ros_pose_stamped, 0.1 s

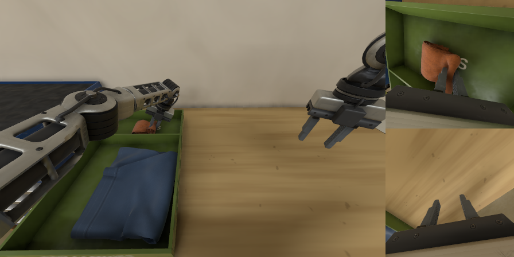R 370 -330 982, 0 0 -100, -48 -88 0, 48. L 603 187 836, -1 47 -88, 2 -88 -47, 15. Base. Head 0 40. Camera 125 0 1226, 76 0 -65, 0 -100 0
right_pose: {position: {x: 0.3700, y: -0.3301, z: 0.9821}, orientation: {x: 0.968, y: -0.250, z: 0.001, w: 0.000}}
right_gripper: {position: 0.0478}
left_pose: {position: {x: 0.6027, y: 0.1872, z: 0.8361}, orientation: {x: -0.970, y: -0.012, z: 0.004, w: 0.244}}
left_gripper: {position: 0.0149}
base: {forward: 0.0000, left: 0.0000, turn_left: 0.000}
head: {pan: 0.000, tilt: 0.702}

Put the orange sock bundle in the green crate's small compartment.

right_pose: {position: {x: 0.3699, y: -0.3300, z: 0.9822}, orientation: {x: 0.968, y: -0.250, z: 0.001, w: 0.000}}
left_pose: {position: {x: 0.6027, y: 0.1824, z: 0.8333}, orientation: {x: -0.973, y: -0.012, z: 0.004, w: 0.231}}
left_gripper: {position: 0.0228}
base: {forward: -0.0002, left: -0.0001, turn_left: 0.000}
